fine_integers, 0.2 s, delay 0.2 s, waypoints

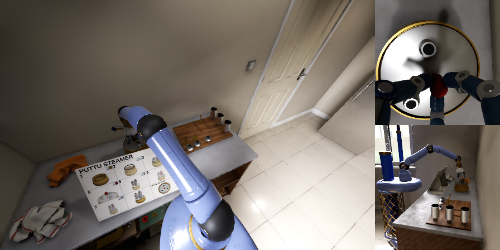R 681 209 142, 22 9 -97, 74 -67 11, 16, tips 0 -15 146, 15 8 146, -14 8 147. Base. Camera 16 116 785, 66 -31 -68, -42 -91 0
68149,20899,14237,28345,12812,3767,1600,0,-1539,14624,1471,793,14617,-1392,766,14665,0,0,0

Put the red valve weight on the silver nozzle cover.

68128,20861,13081,28350,12802,4095,106,0,-816,14309,651,377,14212,-390,168,14163,1,-10,-2
